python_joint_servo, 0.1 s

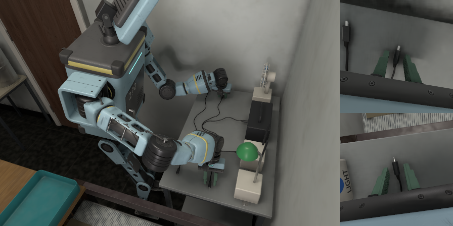R joints 90 29 -116 84 -108 77 -26, 472 -254 817, -1 -35 -94, -100 2 0, 32. L joints 34 -6 15 86 -29 -97 60, 483 364 816, 7 33 -94, 98 -20 1, 32. Torso joints 503. Base. Camera 517 -851 1818, -23 69 -68, 97 22 -9
right.servo_j([1.577, 0.506, -2.018, 1.462, -1.877, 1.336, -0.455])
right.gripper.move(0.032)
left.servo_j([0.595, -0.109, 0.258, 1.503, -0.515, -1.694, 1.050])
left.gripper.move(0.032)
torso.move(0.503)
base.move(0.000, 0.000, 0.000)

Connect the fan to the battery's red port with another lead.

right.servo_j([1.571, 0.503, -2.019, 1.454, -1.880, 1.330, -0.456])
left.servo_j([0.592, -0.109, 0.260, 1.497, -0.513, -1.686, 1.053])
